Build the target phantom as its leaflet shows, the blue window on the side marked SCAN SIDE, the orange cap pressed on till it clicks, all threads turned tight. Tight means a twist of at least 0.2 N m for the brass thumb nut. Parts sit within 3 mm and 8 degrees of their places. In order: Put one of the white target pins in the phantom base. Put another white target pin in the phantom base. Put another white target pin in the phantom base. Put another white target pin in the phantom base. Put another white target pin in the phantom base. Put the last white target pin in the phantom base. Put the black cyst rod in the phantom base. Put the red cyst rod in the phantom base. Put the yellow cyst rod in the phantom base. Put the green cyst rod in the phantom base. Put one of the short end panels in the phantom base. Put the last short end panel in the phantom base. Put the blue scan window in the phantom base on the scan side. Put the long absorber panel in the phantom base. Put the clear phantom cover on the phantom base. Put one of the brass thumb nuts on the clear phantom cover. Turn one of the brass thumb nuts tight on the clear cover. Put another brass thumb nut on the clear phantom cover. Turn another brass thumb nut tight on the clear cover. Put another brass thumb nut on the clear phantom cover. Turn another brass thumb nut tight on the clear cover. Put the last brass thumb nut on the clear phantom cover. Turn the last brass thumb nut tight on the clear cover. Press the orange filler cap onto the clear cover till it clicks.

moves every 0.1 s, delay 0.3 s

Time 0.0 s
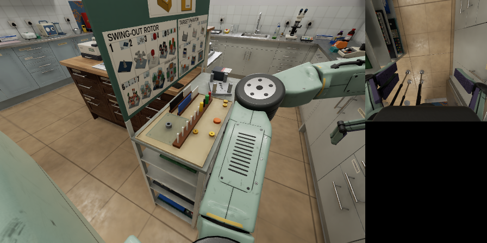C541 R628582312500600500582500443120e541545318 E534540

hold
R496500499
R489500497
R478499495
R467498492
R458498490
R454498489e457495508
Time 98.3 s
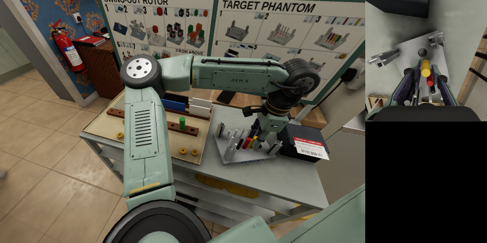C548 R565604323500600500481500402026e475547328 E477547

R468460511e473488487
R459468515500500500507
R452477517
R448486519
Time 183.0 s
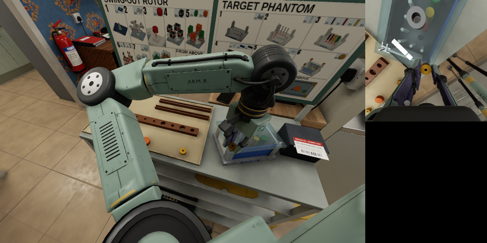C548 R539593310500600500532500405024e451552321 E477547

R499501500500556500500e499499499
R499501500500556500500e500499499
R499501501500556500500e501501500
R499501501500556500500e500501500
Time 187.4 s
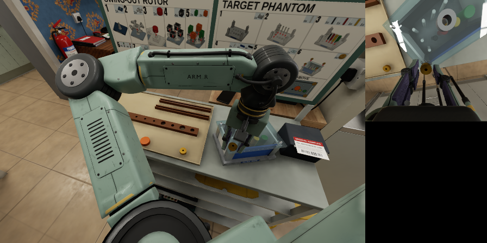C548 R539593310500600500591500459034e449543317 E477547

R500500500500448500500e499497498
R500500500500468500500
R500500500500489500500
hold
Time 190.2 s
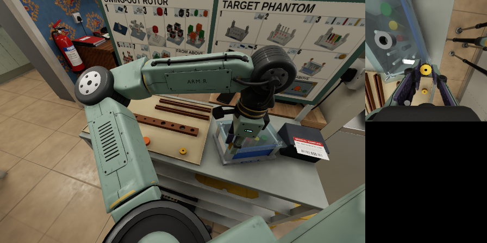C548 R539594310500600500461500408024e451553321 E477547

R500500501500555500500e499498499
R500500501500554500500e500500500
R500500500500552500500e500500500
R500500500500540500500e501504502
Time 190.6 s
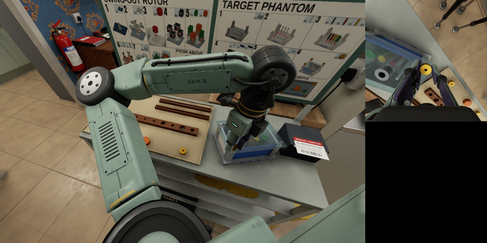C548 R539594310500600500411500454024e451553322 E477547

R500500500500527500500
R500500499500516500500e501502501
R499500499500510500500e498495497
R499500499
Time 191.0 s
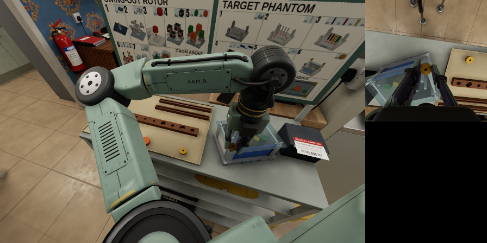C548 R539594310500600500404500527024e452554322 E477547

R499500499499502501500
hold
hold
R499500499500522500500e499497498
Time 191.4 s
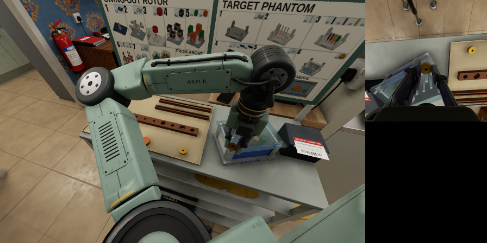C548 R539594310500600501408500539024e451553322 E477547

R499500499500544500500e500500500
R499500498500554500500e501502501
R499500498500552501500e504509505
R500500499500541501500
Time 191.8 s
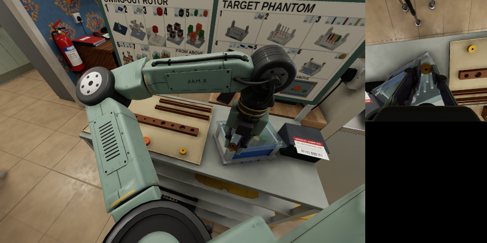C548 R539594310500600500418500557024e451552321 E477547

R501500499499527500500
R500500499499516500500
R500500498500510500500e500504502
R500500498500506500500
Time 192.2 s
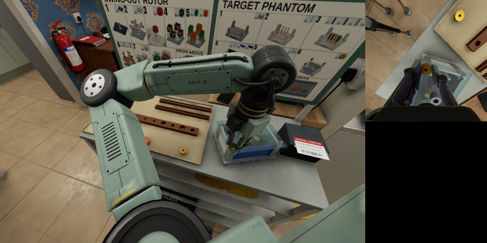C548 R539593310500600501465499594025e453555323 E477547

hold
hold
R500500499499500500512
hold
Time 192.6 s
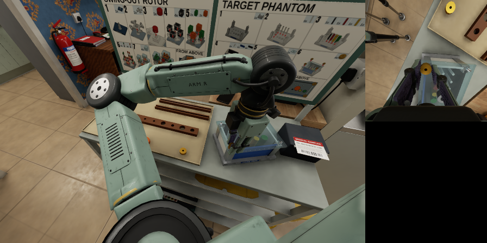C548 R539594310500600501481500598024e453558324 E477547

hold
hold
R500499500500499500500
R499492500500497500500
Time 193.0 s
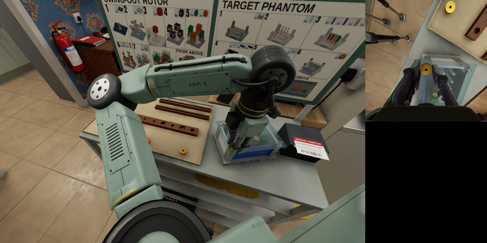C548 R539594310500600500481500598030e453559324 E477547

R497484500500492500500
R493479501500481500500e492480490
R489480503500471500500e486475484
R487484503500464500500e482475480
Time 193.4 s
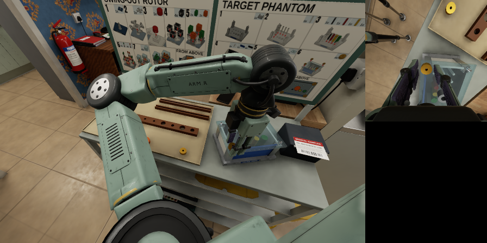C548 R538591310500600500478500598036e453556324 E477547

R486489503500461500500e481478479
R485493504500460500500e481480478
R485495504500460500500e482479476
R485497503500460500500e483480475
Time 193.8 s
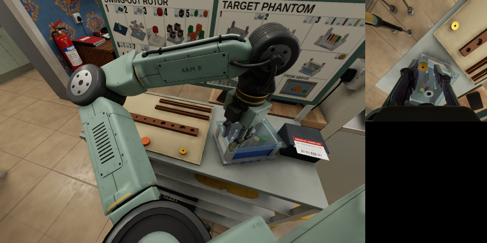C548 R534584311500600500439500579036e446546316 E477547

R485498503500460500500e486490482
R485499503500460500500e487498487
R485500504500460500500e487497486
R486500504500461500500e489500489
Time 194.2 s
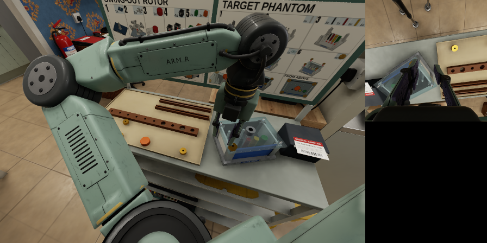C548 R528582312500600500405500531036e438539307 E477547

R486500503500460500500
R485500503499460500500e489501488
R485500503500461500500e489500487
R486500504500461500500e490504491
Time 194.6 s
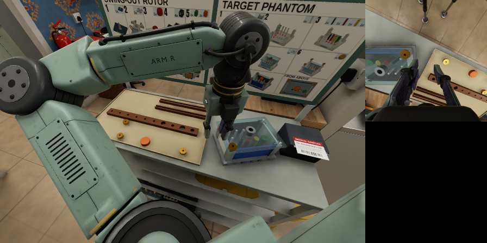C548 R522582314500600500402500481036e434539303 E477547

R486500503500460501500e490500488
R486501503500461500500e490498486
R485502503500460500500e490500487
R486503504500461500500e491498485
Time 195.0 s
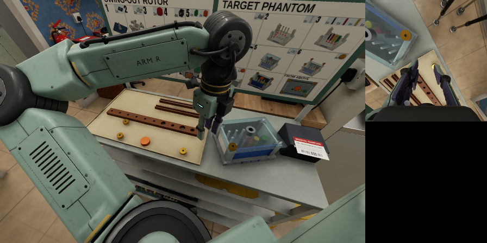C548 R515582315500600500435500424036e428540296 E477547

R486505504500460500500e491503488
R486508503500460500500e491501486
R485512503500460500500e490504488
R485519504500460500500e489507488
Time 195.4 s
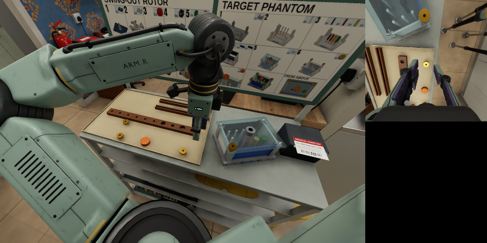C548 R509583317500600500489500401036e424539290 E477547

R486527503500462500500e489507487
R488537503500467500500e489518495
R491543502500476500500e490522500
R495538501500486500500e493516500
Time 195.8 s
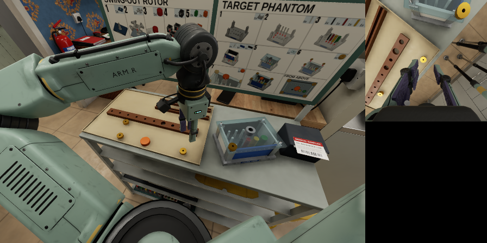C548 R503590318500600500546500411036e419542284 E477547

R498526500500494500500
R500515500
R500509500
R500505500
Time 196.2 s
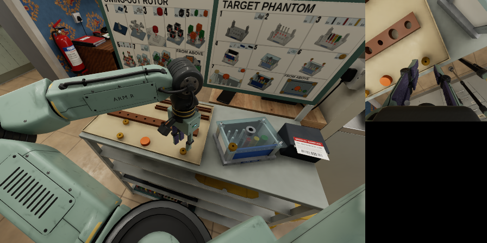C548 R499606319500600500571500430036e416549284 E477547

R500502500
R500501500
hold
hold
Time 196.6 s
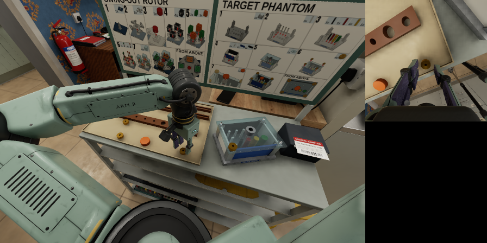C548 R499609319500600500571500430036e416550285 E477547

hold
R500505500
R499511501
R499514501
R500513500
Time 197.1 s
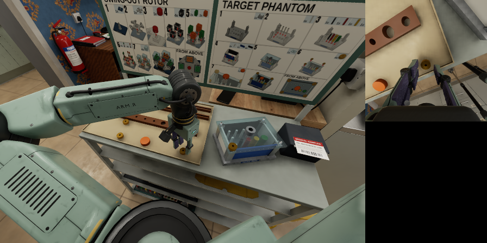C548 R499610319500600500571500430036e416551285 E477547

R500508499
R500503500
hold
R500500500500500500479
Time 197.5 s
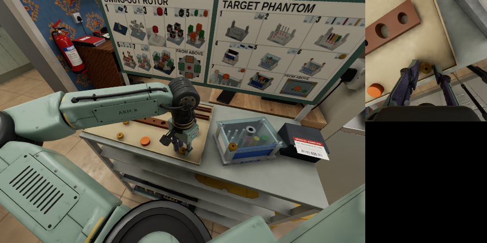C548 R499615319500600500571500430036e415553286 E477547

hold
hold
hold
hold
hold
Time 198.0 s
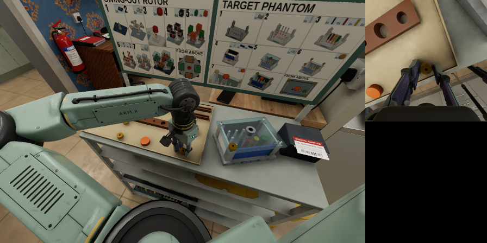C548 R499615319500600500571500430028e415553286 E477547

hold
hold
hold
hold
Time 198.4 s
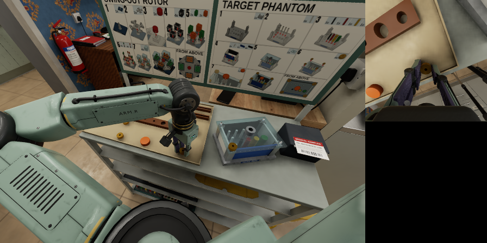C548 R499615319500600500571500430024e415553286 E477547

R500492500
R501482501500499500500
R502468502500496500500e505482497
R505457502500493500500e509474497
R509451504500486501500e511479505
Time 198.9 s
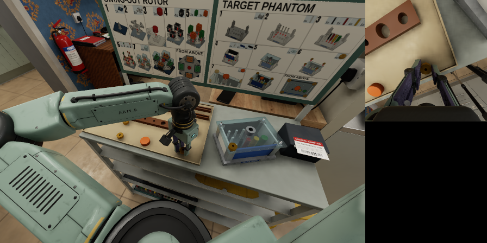C548 R499613319500600500571500430024e415553286 E477547

R514451507500478500500e516482512
R519459510500470500500e519483518
R523468511500465500500e521490525
R524479512500464500500e522494526
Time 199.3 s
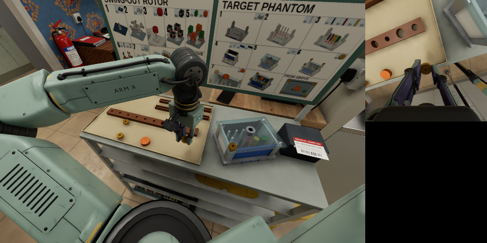C548 R503592321500600500584500446024e420543287 E477547

R524487512500463500500e521495523
R524493512500462500500e520497522
R524497512500462499500e520499521
R524499513501462499500e519501521
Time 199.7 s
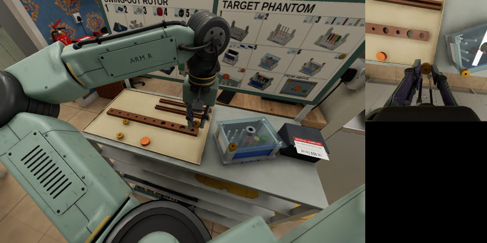C548 R511583325500600500599500489024e427539294 E477547

R523500512501463500500e520503521
R523501511500464500500e520502519
R523502512500463500500e521505520
R523502512501463500500e520498514
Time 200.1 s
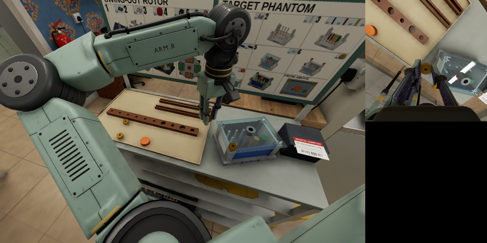C548 R523581331500600500587500549024e438539306 E477547

R521503511501466499500e518498511
R516504507501475499500e513504511
R510506505500483500500e508506509
R504507503500492500500
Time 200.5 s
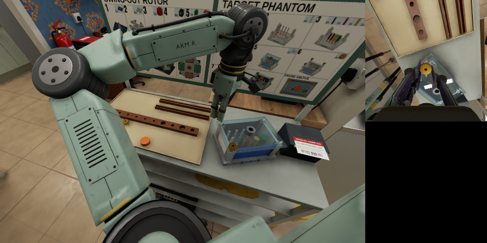C548 R532582336500600500550500586024e447539313 E477547

R501506501
R500504500
R500503500
hold
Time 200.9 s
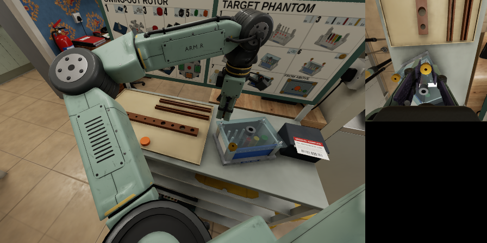C548 R535585337500600500537500593024e450540315 E477547

hold
hold
R500506500
R501512500
R501513500
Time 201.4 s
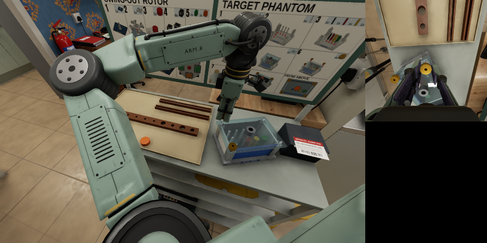C548 R535586337500600500537500593024e449541315 E477547

R501511500
R500510500
R500508500
R500504500
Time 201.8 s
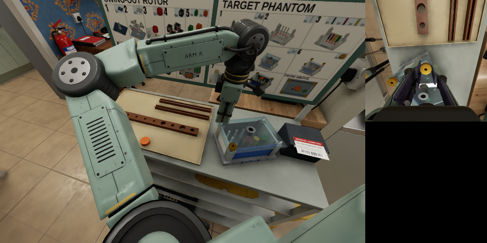C548 R536590337500600500537500593024e449543316 E477547

hold
hold
R500502500500523500500
R500502500500546500500e500519509
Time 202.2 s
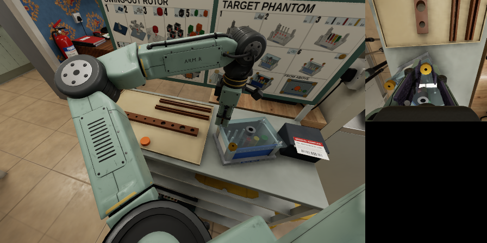C548 R536593337500600500537500593024e449544317 E477547

R500502500500555500500
R500502500500556500500e502518508
R500502500500556500500e500506502
R500502500500556500500e500503501
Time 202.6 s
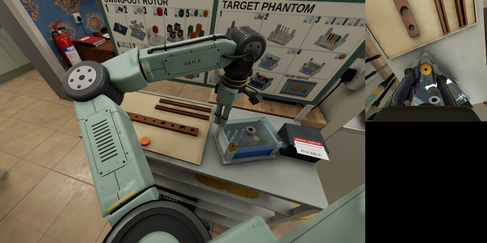C548 R536593337500600500572500570024e449548318 E477547

R500502500500558500500e499499499
R500502500500558500500e500501500
R500502500500556500500e499499499
R500502500500556500500e501502501
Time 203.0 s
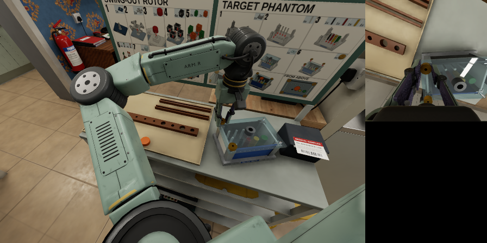C548 R536593337500600500599500484024e449552320 E477547

R500502500500557500500e500500500
R500502500500557500500e500503501
R500502500500557500500e499499499
R500502500500556500500e500501500
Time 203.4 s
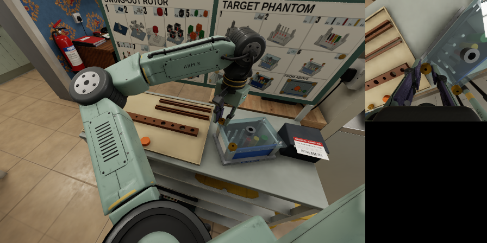C548 R535593337500600500556500417024e449552320 E477547

R500502500500557500500e499499499
R500502500500557501500e500502501
R500502500500557501500e501499500
R500502500500557500500e501502501
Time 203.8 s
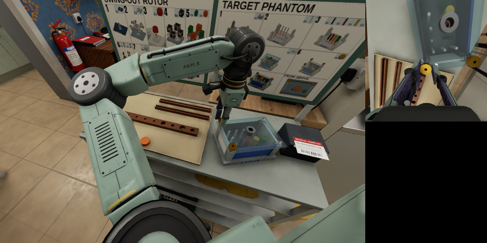C548 R535593337500600500477500403024e449552320 E477547

R500502500500557500500e500500500
R501502500500556500500e501501501
R501502500499557500500e500500500
R501502500499557500500e501502501
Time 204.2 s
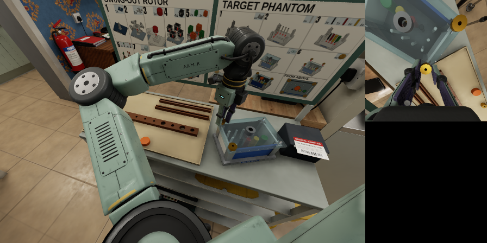C548 R535593337500600501412500452024e449552320 E477547

R501502500500557500500e500500500
R501502500500557500500e500505502
R501502500500558500500e501499500
R501502500500553500500e501502501
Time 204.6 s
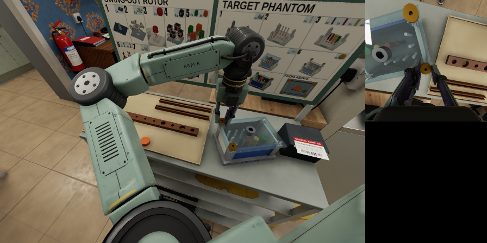C548 R535593337500600500405500531024e449552320 E477547

R501502500500533500500
R500502500500513500500
hold
hold
